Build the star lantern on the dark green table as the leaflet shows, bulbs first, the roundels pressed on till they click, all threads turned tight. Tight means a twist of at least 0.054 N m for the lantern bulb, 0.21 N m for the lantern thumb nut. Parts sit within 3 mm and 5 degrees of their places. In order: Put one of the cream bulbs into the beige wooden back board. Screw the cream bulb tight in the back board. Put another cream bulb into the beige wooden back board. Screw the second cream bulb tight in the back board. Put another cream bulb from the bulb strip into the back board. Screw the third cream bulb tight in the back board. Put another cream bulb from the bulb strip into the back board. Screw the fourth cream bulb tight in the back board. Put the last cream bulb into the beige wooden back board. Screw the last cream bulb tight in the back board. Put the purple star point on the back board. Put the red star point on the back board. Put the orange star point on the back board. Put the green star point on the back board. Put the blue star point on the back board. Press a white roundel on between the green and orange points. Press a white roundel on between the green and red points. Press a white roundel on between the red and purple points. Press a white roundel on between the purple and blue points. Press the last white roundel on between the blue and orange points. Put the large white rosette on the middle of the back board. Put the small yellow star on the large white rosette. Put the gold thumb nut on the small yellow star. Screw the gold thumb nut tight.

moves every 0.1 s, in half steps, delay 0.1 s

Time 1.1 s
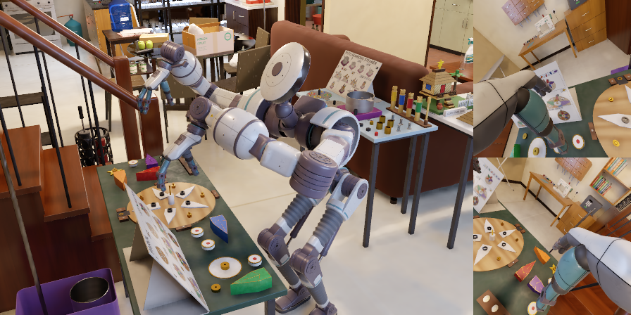C525 R409671752500600500423500437119t521486652i530630654m506630655e462691849 L445688613500600500578500562119t522514652i530370654m506370654e552659555

hold
R500494500t500503501i500497501m500496500 L500488500t500497501i500503501m500504500
R500484500t500507501i500493501m500493500 L500470500t500493501i500507501m500507500
R500484500t500510501i500490501m500490500 L500452500t500490501i500510501m500510500
Rt500511500i500490500m500489500 L500446500t500489500i500510500m500511500
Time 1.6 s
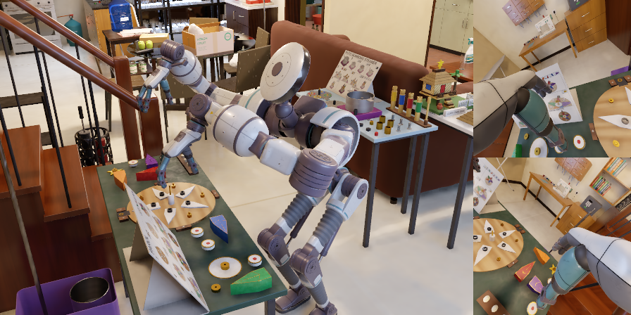C525 R409668752500600500423500437109t521493653i530622655m506624654e460690848 L445683613500600500578500562109t522507653i530378655m506377654e551657556

Rt500510500i500490500m500489500 L500458500t500490500i500510500m500511500
R500500500t500510500i500490500m500489500 L500480500t500490500i500510500m500511500
Rt500511500i500489500m500489500 Lt500489500i500511500m500511500
Rt500511500i500490500m500489500 Lt500488500i500511500m500511500
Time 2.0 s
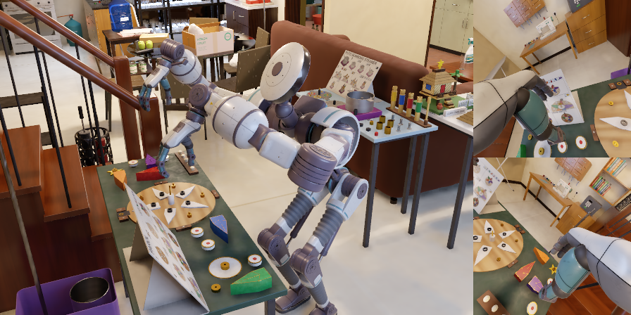C525 R409668752500600500423500437083t522506653i530609655m506610654e460690848 L445677613500600500578500562083t522494653i530391655m506390654e551654557

Rt500512500i500490500m500489500 Lt500488500i500511500m500511500
Rt500511500i500489500m500489500 Lt500489500i500510500m500511500
Rt500510500i500490500m500495500 Lt500497500i500500499m500501500
Rt500502500i500496500m500495500 Lt500493499i500505499m500503499
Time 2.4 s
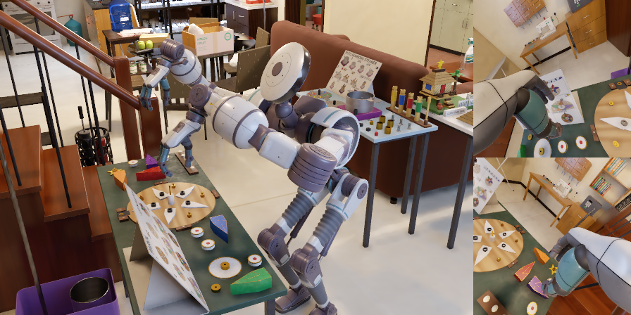C525 R409668752500600500423500437057t521519653i530596655m506597655e460690848 L445677613500600500578500562059t522481653i530402655m506402654e551654557

R500498500499500502500t500502500i500497500m500496500 L500498500t500501500i500503500m500502500
R502492501t500499500i500498500m500499500e498500499 L500492500t500498500m500505500e496502500
R502484501t500509499i500492499m500498499e495492496 L502482501t500501500i500500501m500500501e491508501
R500474500t500501500i500500499m500499500e493482495 L502472501t500487499i500507499m500503499e488506502
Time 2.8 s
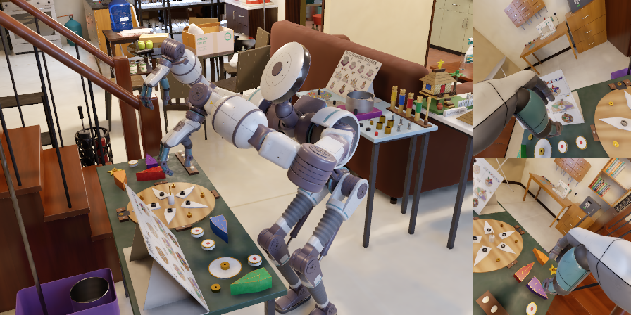C525 R410666752499600500423500437051t522522653i530592655m506594654e460690848 L445675613500600500578500562055t522480653i530405655m506405654e550655557

R500466500t500504500i500498500m500498500e493474495 L500466500t499500500i500501500m500501500e488496504
R502458501t500498500i500504500m500500501e495466496 L499460502t500501500i500501500m500501500e489486506
R500452500t500499500e494458498 L499450502t500504501m500501501e491478507
R500446500i500502500e490456494 L500444500m500501500e488478508
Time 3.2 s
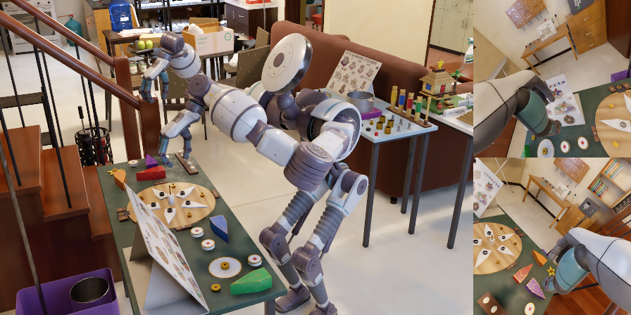C525 R410657752499600500423500437049t521524653i530592654m506593655e458682847 L445665613500600500578500562052t521478653i530407655m506406655e548652558

R500446500e491456494 L501448498t500499500e491478507
R501450498e496456499 L500452500e493472506
R500454500500500500500e498456499 L500454500e495470507
R500456500e498460499 L499454502e495470507
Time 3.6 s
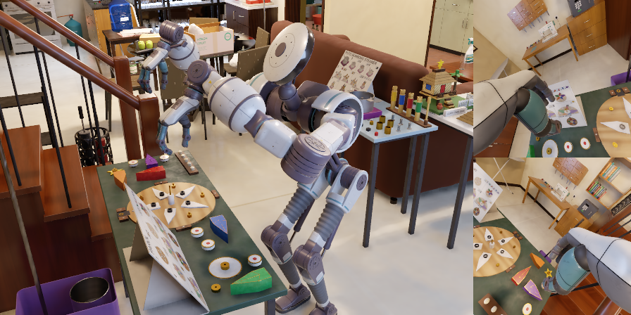C525 R410646752499600500422499437050t521523653i530593654m506594655e457672846 L445654613500600500578500562050t522477653i530407655m506407654e546647560

R500458500e500460500 L499458502e498470506
R500456500e500458500 L500456500e500468506
R500454500e500458500 L501454498e500466506
R500452500e500456500 L502452501499500502500e500464506
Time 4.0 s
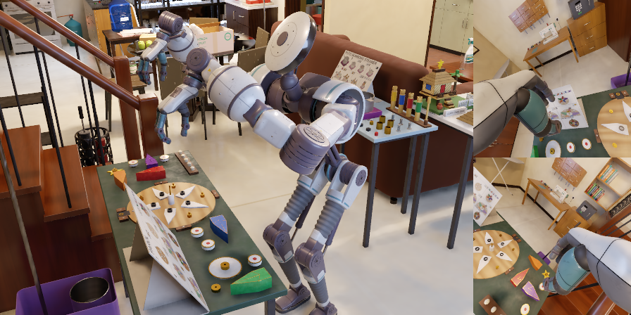C525 R410636752499600500422499437050t521523653i530593654m506594655e457663846 L445644613500600500578500562050t522477653i530407655m506407654e546639561

R500452500e502454501 L502452501e500464506
R502452501499500502500e502454501 L500452500e499462508
R502452501e502456501 L499452502e499462508
R500452500e502454501 L499452502e501462509
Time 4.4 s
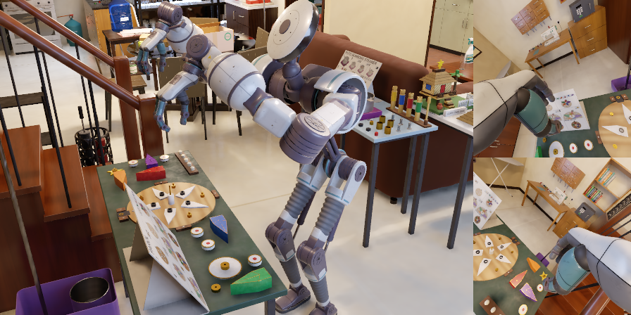C525 R410626752499600499422499437050t521523653i530593654m506594655e457653846 L445634613499600500578501562050t522477653i530407655m506407654e546631563

R500450500e501450503 L500450500e501460509
R500458500e503458503 L502458501e501466509
R500462500e503462503 L502462501e503468510
R500460500e507458505 L500458500e507462509
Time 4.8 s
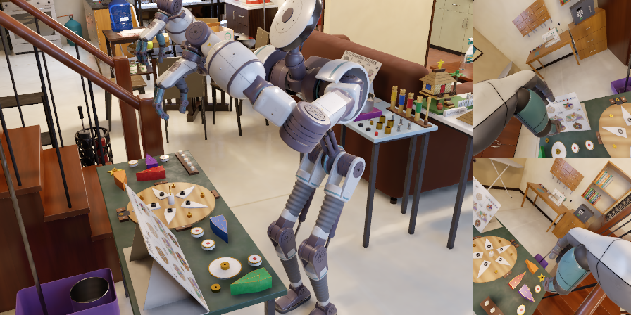C525 R410617752499600499422499437050t521523653i530593654m506594655e457643846 L446625613499600500578501562050t522477653i530407655m506407654e546624565

R502456501e509452506 L500454500e506460511
R502458501498500499500e509454506 L502458501e506464513
R501456498e509452506 L502458501e507464514
R501460498e510452508 L500460500e509464514
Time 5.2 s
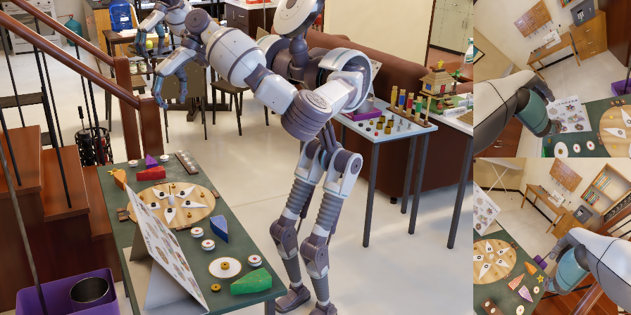C525 R410607752499600499422499437050t521523653i530593654m506594655e459633847 L446615613499600500578501562050t522477653i530407655m506407654e547616568

R500464500e510452508 L498464499e509468516
R498468499e510456508 L498470499e510476519
R498474499500498500500e513456510 L498478499e513476520
R497484497e512464509 L498488499500500500500e512486518
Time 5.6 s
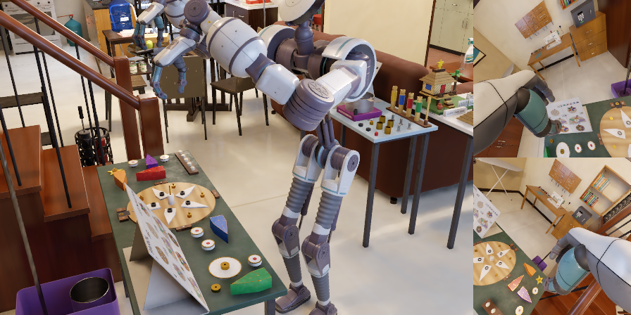C525 R410600752499600499423499437050t521523653i530593654m506594655e461622849 L445608613499600500578501562050t522477653i530407655m506407654e550609572

R497498497503500499500 L499502497501500498500e501508513
R497504497 L497512497e493520506
hold
hold
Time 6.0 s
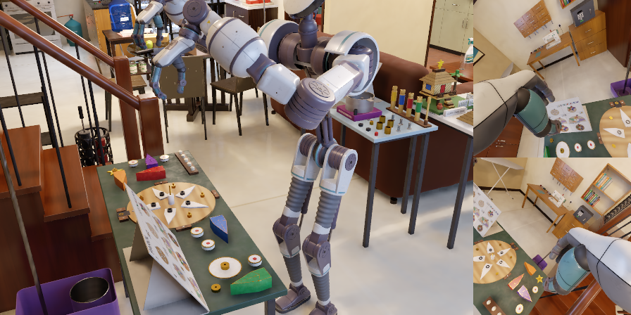C525 R409601752500600501423501437050t521523653i530593654m506594655e462620850 L445610613500600500578500562050t522477653i530407655m506407654e550612573

hold
L503494503500500500500
R504502501500498500500t500503500i500498500m500496499
R504516500498494499500t500505500i500495500m500494499
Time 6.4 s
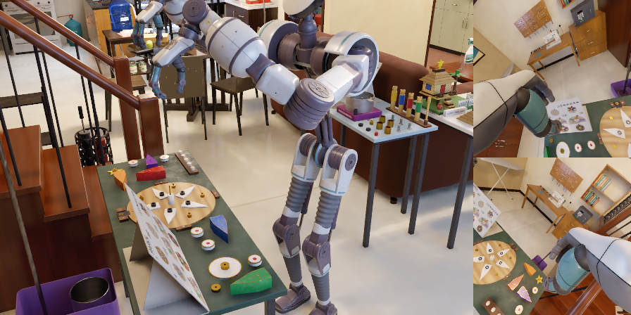C525 R410601752500600500423500436049t521524653i530593654m506593655e462620850 L445609613500600500578500562050t522477653i530407655m506407654e549611573

R506536500497486501500
R512560503499476502500t500501500i500499500m499500500
R519580506500466500500t500508499i500495499m500498500e511602487
R526600506500454500500t500501500i500498500m500499500
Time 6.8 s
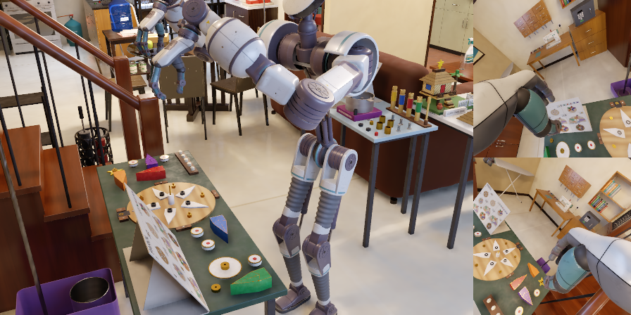C525 R412613752500600500435499424040t522528653i530589654m505589654e464636849 L445609613500600500578500562050t522477653i530407655m506407654e549611573

R528614505500446500500t500504500i500497500
R529622503500438500500t500497501i500502501
R529622503501434498500i500501500
R528624505503432499500t500498500
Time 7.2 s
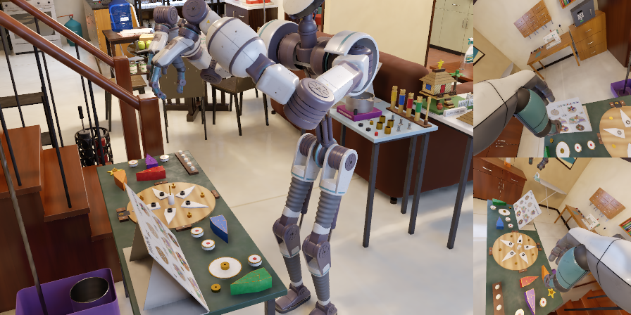C525 R418639753499600499474499403038t521529653i530587655m506588654e471662844 L445609613500600500578500562050t522477653i530407655m506407654e550611573

R530624505503430499500
R531624504501428498500
R528624505500426500500e529534497
R528624505502426501500e525484529
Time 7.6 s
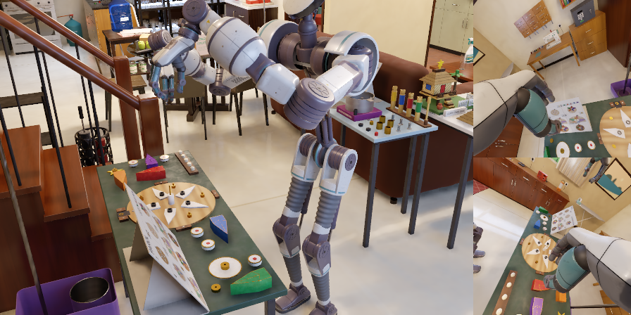C525 R425666754499600499527499404038t521529653i530587654m506588654e480675842 L445609613500600500578500562050t522477653i530407655m506407654e550611573

R528624505502426501500e514438553
R530624505502428501500e497418551
R529624507500430500500e486442525
R528622505500432500500
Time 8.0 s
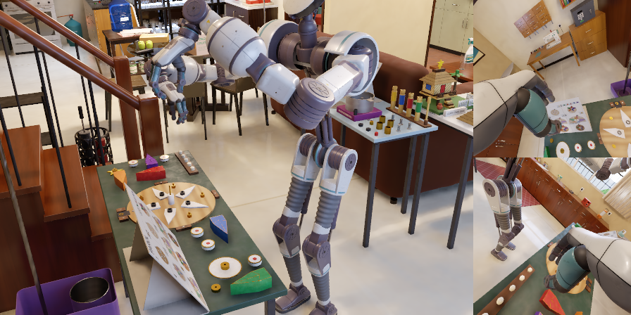C525 R431693756499600499573500432038t521529653i530587654m506588654e480662851 L445609613500600500578500562050t522477653i530407655m506407654e550611573

R527622502500434500500e465458497
R527622502502438501500e459456495
R525616503501444503500
R521602502499454502500
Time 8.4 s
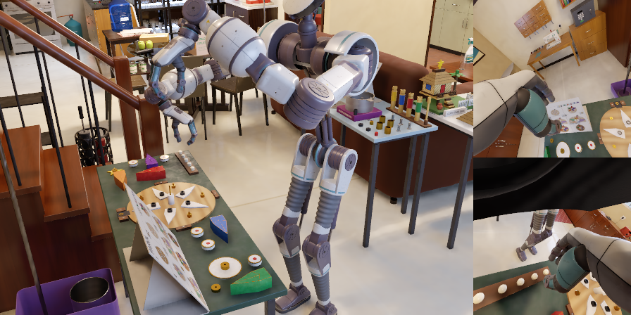C525 R437720756500600500596500472038t521529653i530587654m506588654e474657848 L445609613500600500578500562050t522477653i530407655m506407654e549611573

R515580500500464500500
R509556499500478500500
R504536500500488500500
R502520501
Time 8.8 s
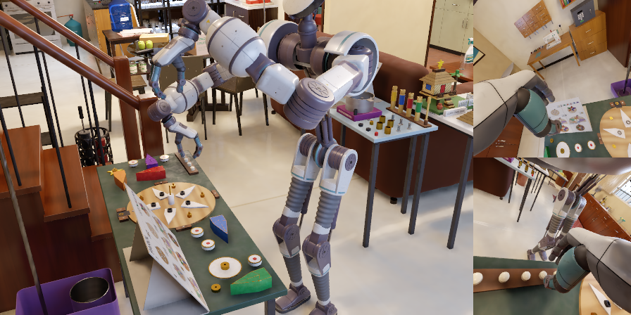C525 R439733757500600499600500490038t521529653i530587654m506588654e473663844 L445609613500600500578500562050t522477653i530407655m506407654e549611573

R500510500
hold
hold
hold
R492510503t500502500i500498500m500498500
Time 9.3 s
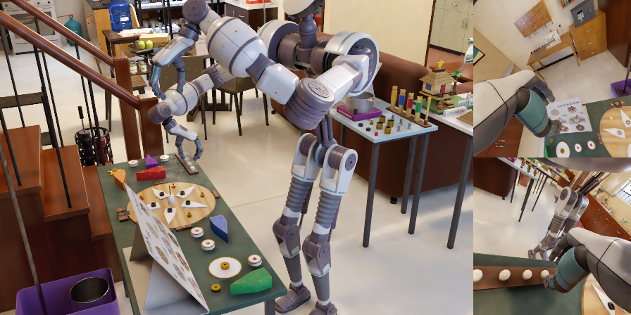C525 R439735757500600500600500491038t521529653i530587654m506588654e473664844 L445609613500600500578500562050t522477653i530407655m506407654e549611573

R484520507t500505500i500496500m500496500
R488530504
R496536500t500504500i500496500m500496500
R500530500501498503500i500499500m500499500
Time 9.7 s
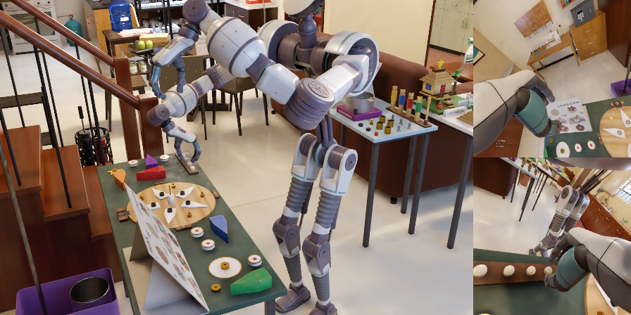C525 R437740758501600499600499491030t522533653i530584654m506584654e473667842 L445609613500600500578500562050t522477653i530407655m506407654e549611573

R500516500t501511497i500493498m500497499
R500508500t500501500i500499500m500499500
Rt500506499i500496500m500498500
R500502500t499495502i500503502m500501501 L500500500
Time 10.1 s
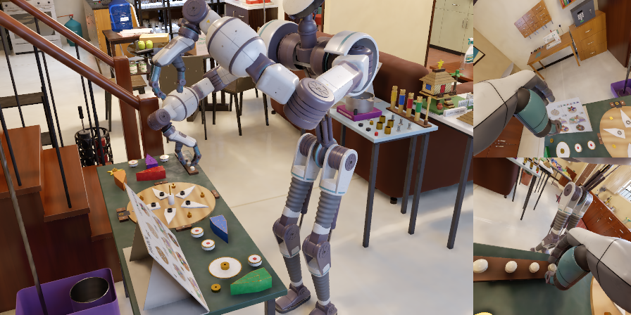C525 R437743758499600500600501491022t522539652i530580654m506581654e473668842 L445609613500600500578500562050t522477653i530407655m506407654e549611573

Rt500501500i500499500m500499500
Rt499496501i500502501m500500501
hold
Rt500500501i500500501m500499500
R503502499t500504500i500496500m500495500
R505502498t500505500i500495500m500494500
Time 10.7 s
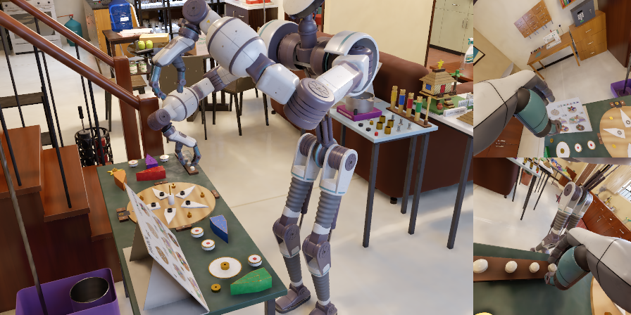C525 R437743758499600500600501491023t521536653i530579655m506581655e473668842 L445609613500600500578500562050t522477653i530407655m506407654e549611573

Rt500506500i500494500m500495500
Ri500494500m500494500
Rt500499500i500494500m500494500
Rt500499499i500499499
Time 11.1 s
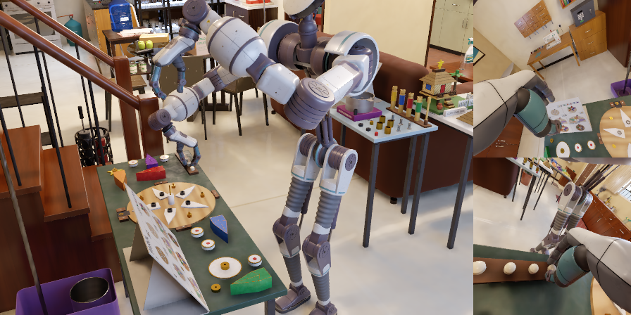C525 R438743757499600500600501491013t521541654i530574656m506574655e473668842 L445609613500600500578500562050t522477653i530407655m506407654e549611573

Rt500507498i500496498m500500499
Rt501513497i500495498m500500499
R500502500t501516496i500492498m500499498
Rm500497498
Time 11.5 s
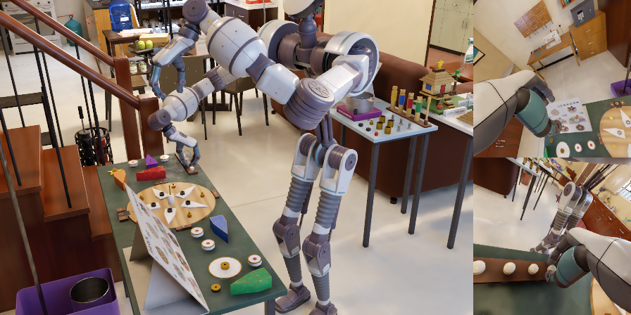C525 R437743757499600500600501491011t521541653i530573655m506573655e473668842 L445609613500600500578500562050t522477653i530407655m506407654e549611573

R502500501m500496498
R502488501i499492497
R501472498t502511498i499493498m501497499
R494456487500498500500t502509498i499494498e484480498
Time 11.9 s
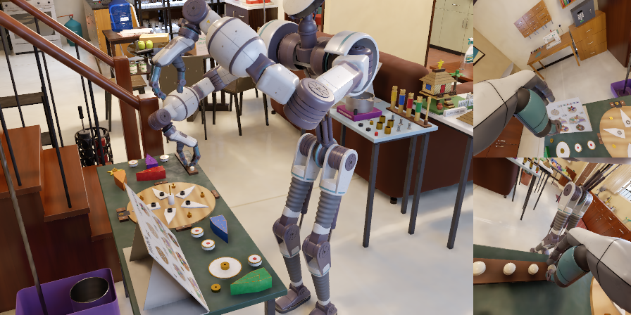C525 R438741757499600500600501491010t521542653i530573655m505573654e473667843 L445609613500600500578500562050t522477653i530407655m506407654e549611573

R489450474500494500500i500494498e464470488
R483456450500488500500e456496463
R478470431501484498500i500493498
R472478414501482498500t501511497i499492498
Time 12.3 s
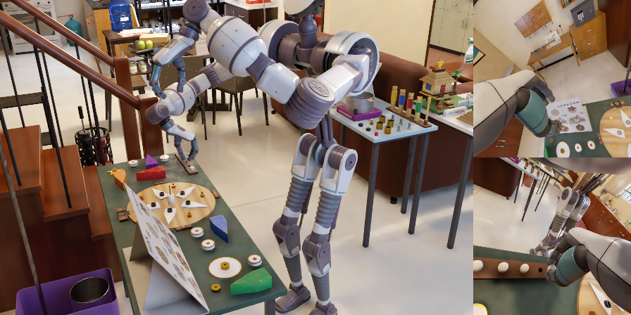C525 R435732750499600500600501498011t521542654i530573655m506574655e465667835 L445609613500600500578500562050t522477653i530407655m506407654e549611573

R469486406500480500500t502512496i499492497m500496498
R469490399499478502500t502511497
R467494399499478502500t502512496
R467496399502478501500i500491497e448514393
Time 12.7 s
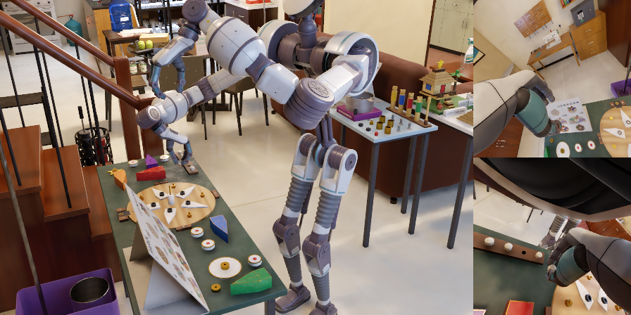C525 R428729730500600499599500513011t521542653i530573655m506573654e456679812 L445609613500600500578500562050t522477653i530407655m506407654e549611573

R469498399502476501500e437484400
R467498399499476502500e436468401
R466500396499474502500e440466397
R463496388499474502500e443462383
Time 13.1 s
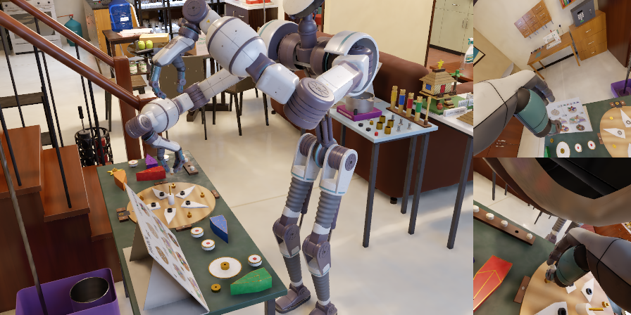C525 R421729708501600500595499530010t521542653i530573655m506573654e443674789 L445609613500600500578500562050t522477653i530407655m506407654e549611573

R464498380499472502500e451460373
R463500378499474502500e460458368
R464506385499476502500e467450371
R469512399499480502500e472442386
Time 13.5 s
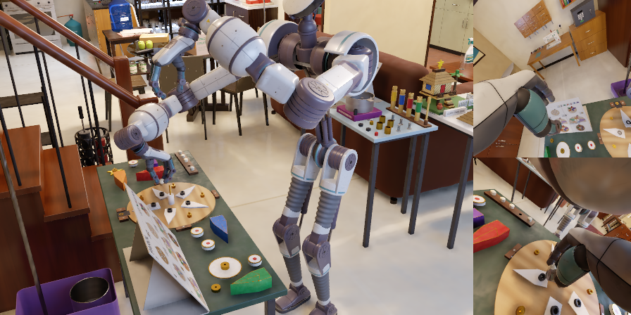C525 R413729683501600501588499548010t521542653i530573655m506573654e434665761 L445609613500600500578500562050t522477653i530407655m506407654e549611573

R473512421499484504500e479442408
R485520451499490504500e488458439
R493522476497494501500e494474467
R497516492497498501500e496484488
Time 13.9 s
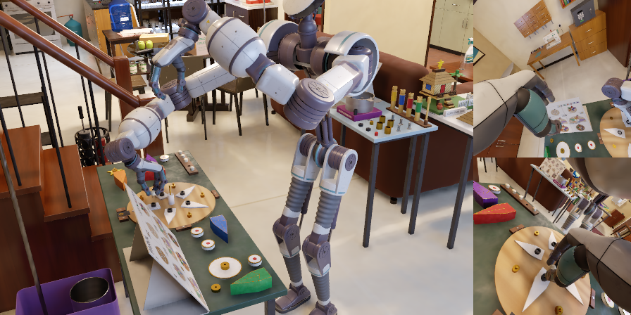C525 R408732668500600501582500557010t521542653i530573655m506573654e431655745 L445609613500600500578500562050t522477653i530407655m506407654e549611573

R498510499i499492498e496488499
Rt502509498i499494498m500497499e496488500
R502504501
hold
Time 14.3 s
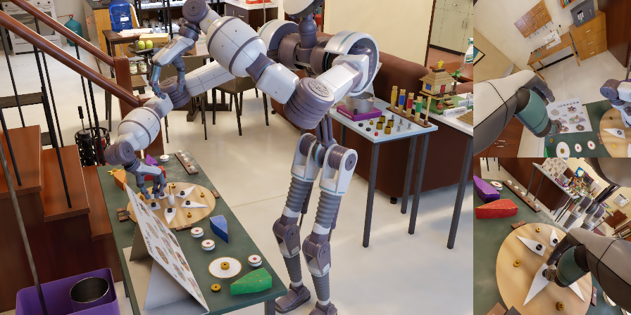C525 R407734668499600500582501557011t521542653i530573655m506573654e430653745 L445609613500600500578500562050t522477653i530407655m506407654e550611573

hold
hold
R499502502
R497506501
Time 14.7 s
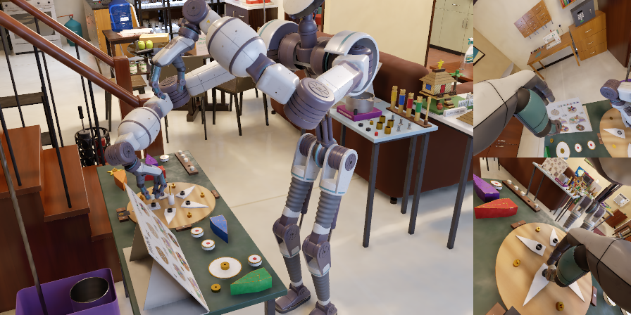C525 R408735668499600500582501557011t521542653i530573655m506573654e430653745 L445609613500600500578500562050t522477653i530407655m506407654e550611573

R498510499
R501514498
R500514500e500498496
R500510500500502500500
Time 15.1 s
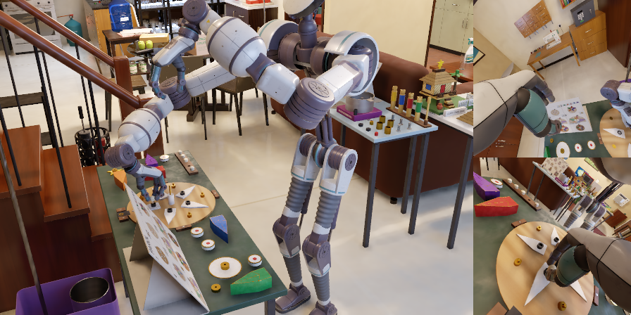C525 R407737668500600500582500557011t521542653i530573655m506573654e430654744 L445609613500600500578500562050t522477653i530407655m506407654e550611573

R500502500500510500500
R500502500500524500500
R499500502500546500500t502511497i500493498
R501500503498568499500t502509497i500494498
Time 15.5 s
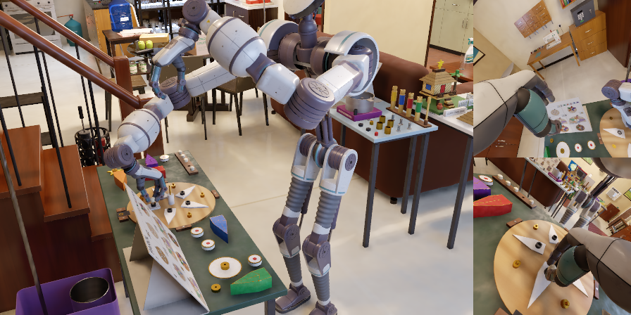C525 R408738668499600500591500541011t522542653i530573655m506573654e431655746 L445609613500600500578500562050t522477653i530407655m506407654e550611573

R503500503498590499500t502510497i499493498e499516577
R505500504498608499500t502512497i499492498
R506500502496616499500e506514621
R504500501496616499500t502513496
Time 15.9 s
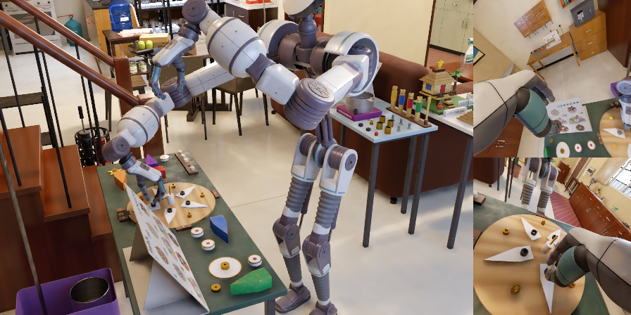C525 R408738668499600502595501468010t522542654i530572655m506573654e431658766 L445609613500600500578500562050t522477653i530407655m506407654e550611573

R504498500496610500500
R504498500494602500500i500492497e517494614
R505498498494590500500
R505496498494576500500
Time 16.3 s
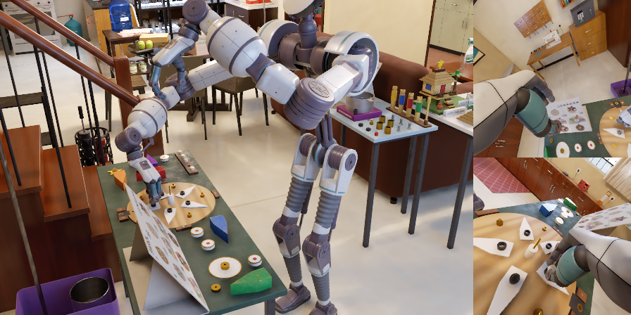C525 R409738668500600502547502412010t522542653i530572655m506573654e434657788 L445609613500600500578500562050t522477653i530407655m506407654e550611573

R505496498496568500500
R503496497496564500500
R504496495496564500500e517508539
R502496494497564501500e528540533
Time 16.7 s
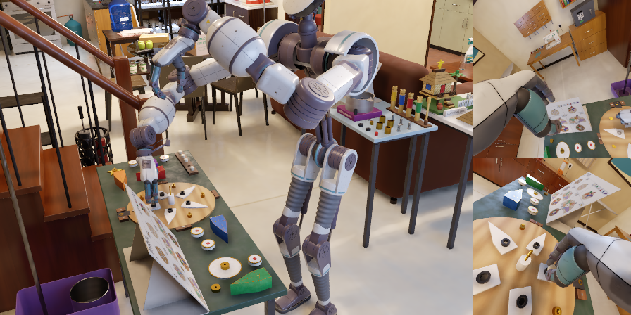C525 R409738667500600501499501400010t522542653i530572655m506573654e437657797 L445609613500600500578500562050t522477653i530407655m506407654e550611573

R502496494497564501500e538564524
R501496496497554501500
R501494496499528502500
R501496496499508502500
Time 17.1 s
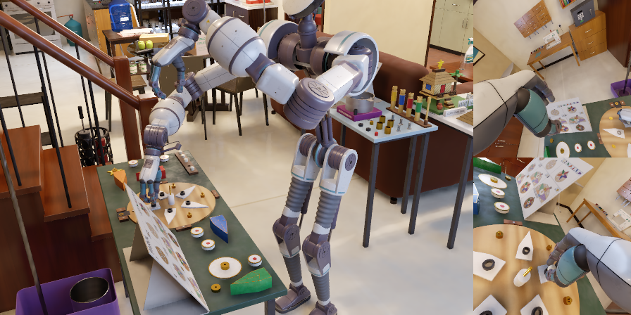C525 R409738667501600500464501407010t521542653i530572655m506573654e442666801 L445609613500600500578500562050t522477653i530407655m506407654e549611573

hold
R501496498
R501496498499512502500
R501496496499540502500
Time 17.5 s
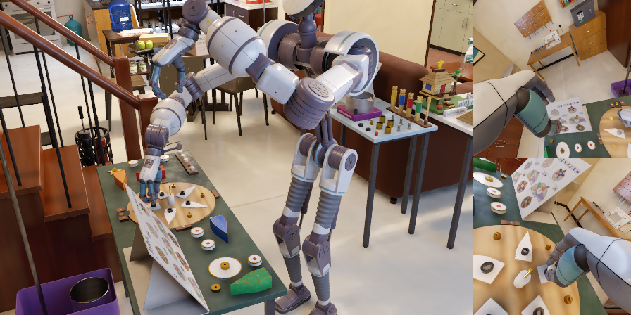C525 R409738667500600500460500408010t521542653i530572655m506573654e443666801 L445609613500600500578500562050t522477653i530407655m506407654e550611573

R503496497500564500500
R501496496500576500500
R500496496500590500500
R498496493502602501500
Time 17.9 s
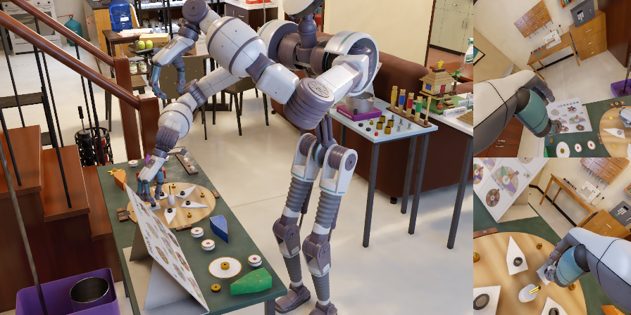C525 R409738667501600499418501442010t521542653i530572655m506573654e448678796 L445609613500600500578500562050t522477653i530407655m506407654e550611573

R498496495501610503500e528578402
R498496495503614503500
R498496495504604501500e525558383
R500496496504584501500t503513496m501496498
